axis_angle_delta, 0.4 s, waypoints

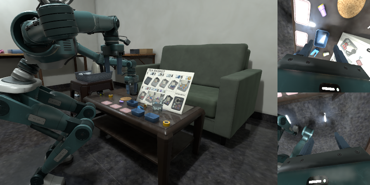R 359 -239 722, 1 0 -100, 63 -78 0, 70. L 511 157 510, 0 0 -100, 82 58 0, 68. Base. Camera 322 -986 817, 20 94 -26, 98 -21 -1

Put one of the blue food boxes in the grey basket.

right position: 0.0 0.0 0.0
left position: 0.0 -1.5 -7.7; rotation: 0.03 0.09 -1.00 2.0
base: 0.0 0.0 0.0
